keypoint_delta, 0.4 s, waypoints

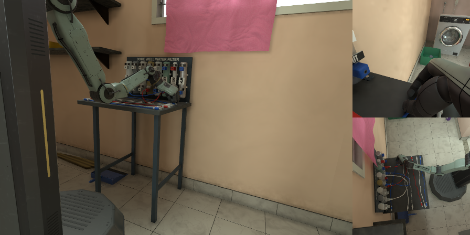R -6 148 1279, 22 85 49, 91 0 -41, 2, tips 20 40 148, 21 72 150, 7 52 89, -13 48 80. Base. Camera 887, 1 20 98, 100 -5 0

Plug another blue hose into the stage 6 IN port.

R499493496499500500499500500t500500500i500501500m500500500r500500499 B500500500
